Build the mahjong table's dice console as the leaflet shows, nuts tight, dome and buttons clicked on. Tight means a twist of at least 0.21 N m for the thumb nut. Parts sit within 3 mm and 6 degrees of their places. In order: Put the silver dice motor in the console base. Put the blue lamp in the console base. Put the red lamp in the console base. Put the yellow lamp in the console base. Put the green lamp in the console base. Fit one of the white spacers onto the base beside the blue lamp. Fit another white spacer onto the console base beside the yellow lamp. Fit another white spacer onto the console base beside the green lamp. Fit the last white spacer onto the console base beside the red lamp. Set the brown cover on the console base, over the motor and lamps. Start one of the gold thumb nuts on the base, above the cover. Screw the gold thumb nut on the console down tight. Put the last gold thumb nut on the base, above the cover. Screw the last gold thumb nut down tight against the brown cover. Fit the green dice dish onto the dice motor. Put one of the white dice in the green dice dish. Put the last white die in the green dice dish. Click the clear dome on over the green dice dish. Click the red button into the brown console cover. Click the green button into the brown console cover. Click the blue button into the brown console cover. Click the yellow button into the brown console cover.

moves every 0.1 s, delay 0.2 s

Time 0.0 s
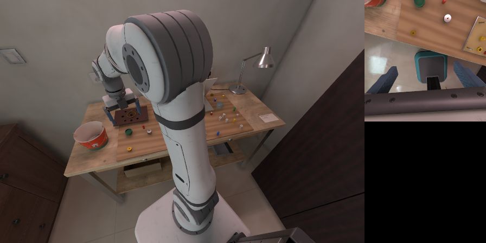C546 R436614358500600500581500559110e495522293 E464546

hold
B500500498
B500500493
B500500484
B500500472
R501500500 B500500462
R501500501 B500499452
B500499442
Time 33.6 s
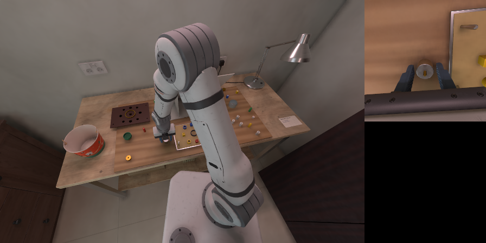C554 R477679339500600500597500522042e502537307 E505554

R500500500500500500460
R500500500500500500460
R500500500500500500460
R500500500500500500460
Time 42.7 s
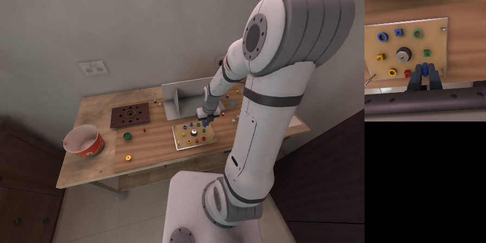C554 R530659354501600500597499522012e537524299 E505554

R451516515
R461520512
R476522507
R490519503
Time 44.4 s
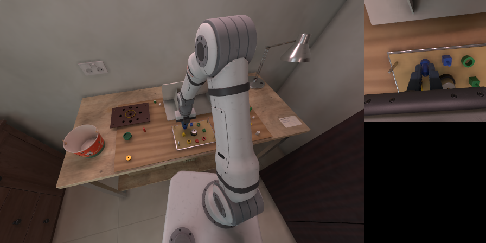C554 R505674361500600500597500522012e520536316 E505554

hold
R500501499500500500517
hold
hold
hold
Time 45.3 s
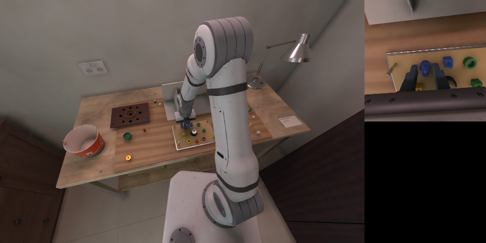C554 R505676361500600500597500522029e520537317 E505554

R494474500
R482471500
R469474501
R459480501
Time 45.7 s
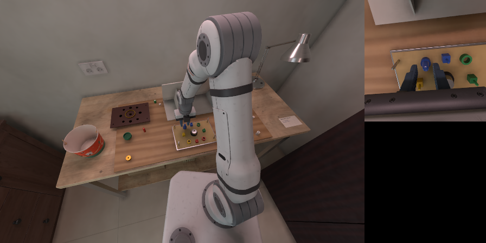C554 R504669362500600500597500522029e521533312 E505554

R454487501
R452493499
R451499497
R451506496
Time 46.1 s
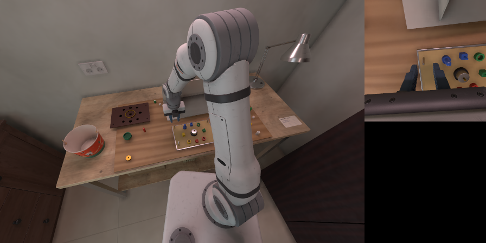C554 R487660362500600500597500522029e515532307 E505554

R452510495
R453511494
R453511493
R453511493
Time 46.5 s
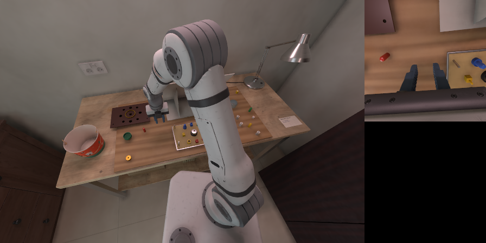C554 R466662360501600500597499522029e504536308 E505554

R459510494
R470508495
R482504497
R493502499
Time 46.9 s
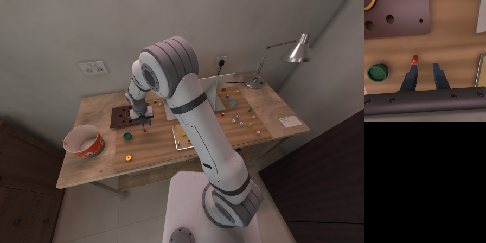C554 R448667358501600500597499522029e492543309 E505554

hold
hold
hold
hold
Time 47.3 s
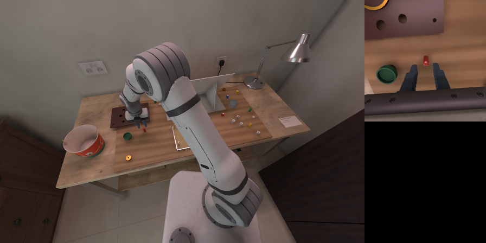C554 R442669357500600500597500522029e490545309 E505554

R501510500
R501521500
R501524500
R500520500
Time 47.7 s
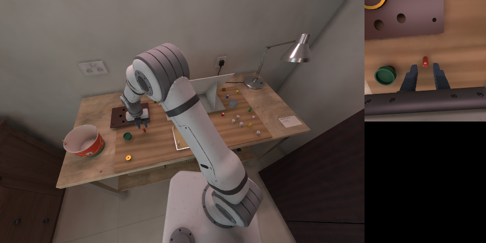C554 R442671357500600500597500522029e489546310 E505554

R500511500
hold
R500500500
hold
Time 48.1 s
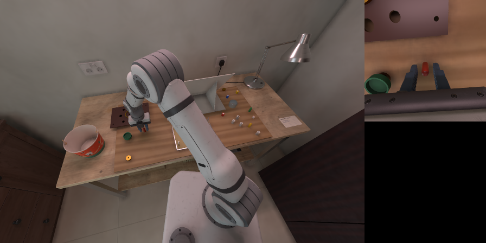C554 R442678357500600500597500522029e486550312 E505554

R500500500500500500470
hold
hold
hold
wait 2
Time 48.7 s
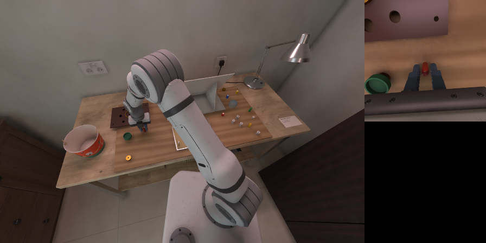C554 R442678357500600500597500522015e486550313 E505554

R501499499
R504494499
R510488499
R524480497
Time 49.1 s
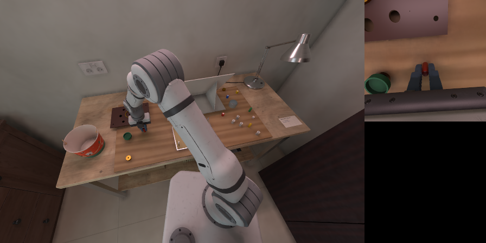C554 R442678357500600500597500522012e486550312 E505554

R538475495
R546472494
R548472493
R548473493
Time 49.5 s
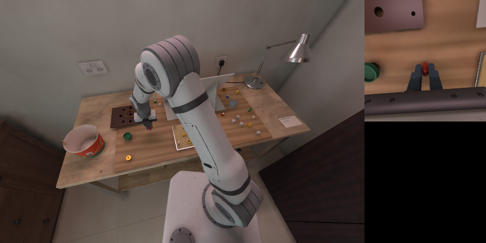C554 R454669355500600500597500522012e494542309 E505554

R549475493
R550477493
R551481493
R553489492
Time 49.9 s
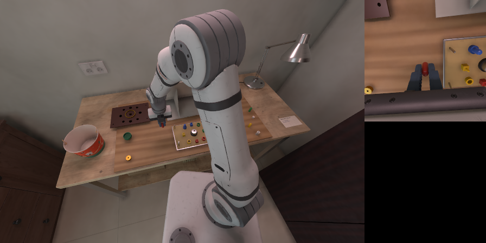C554 R476658352500600500597500522012e510531302 E505554

R554497492
R554506491
R553514490
R551519489
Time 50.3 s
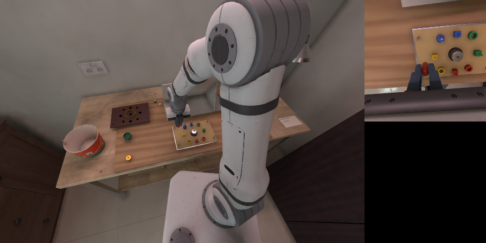C554 R499654349499600500597501522012e523524295 E505554

R550522490
R548524490
R544523490
R531519493
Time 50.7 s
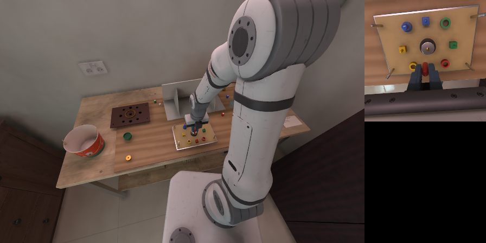C554 R521662344499600500597501522012e531523296 E505554

R518513496
R508509498
R503506500
hold
